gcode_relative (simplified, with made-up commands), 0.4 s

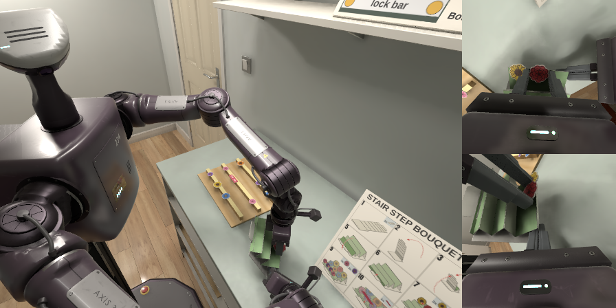R 526 -80 48, -19 84 -51, 77 -19 -61, 0. L 552 -27 96, 0 -2 -100, -23 -97 2, 37. Base. Camera 416 -490 787, 0 81 -59, 100 -3 -4

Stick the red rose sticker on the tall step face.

T1 G91 G1 X-0.1 Y-0.3 Z0.0 A0.0 B0.0 C0.0 S0.3
T2 G91 G1 X-2.5 Y1.1 Z-3.8 A0.0 B0.0 C0.0 S35.6
